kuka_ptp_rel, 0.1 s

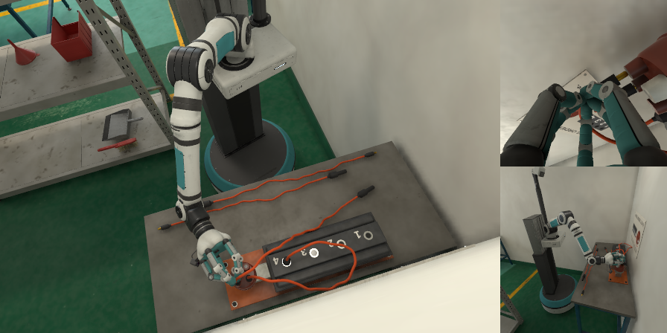R joints 44 59 85 127 68 121, 738 -401 1023, 100 6 2, -6 100 4, 3, tips 0 -7 140, 11 -10 143, 10 8 143, -1 10 142, -11 -3 144. Torso joints 704. Base. Camera 853 -335 1828, -42 16 -89, 52 85 -9

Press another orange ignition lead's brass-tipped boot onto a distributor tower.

PTP_REL {A1 -0.04, A2 0.22, A3 -0.14, A4 0.06, A5 0.02, A6 -0.08}
GRIP(18.4)
